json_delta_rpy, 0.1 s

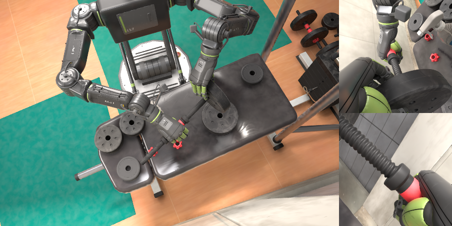R 644 64 226, 24 34 -91, 77 50 39, 0, tips 12 58 113, 20 39 68, 5 38 68, -9 32 66, -18 31 64. L 531 183 361, 29 26 -92, -44 89 11, 30, tips 15 -22 124, 21 -66 125, 4 -67 126, -12 -64 122, -28 -83 110. Base. Camera 901 38 1268, -33 -1 -95, 26 96 -10

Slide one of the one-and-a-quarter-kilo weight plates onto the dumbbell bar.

{"right": {"position": {"x": 0.1, "y": -0.6, "z": 0.2}, "rotation": {"roll": 0.1, "pitch": -0.1, "yaw": 0.0}}, "left": {"position": {"x": 1.4, "y": -2.5, "z": -0.5}, "rotation": {"roll": 1.4, "pitch": 0.7, "yaw": 0.0}, "grip": 0.16}}
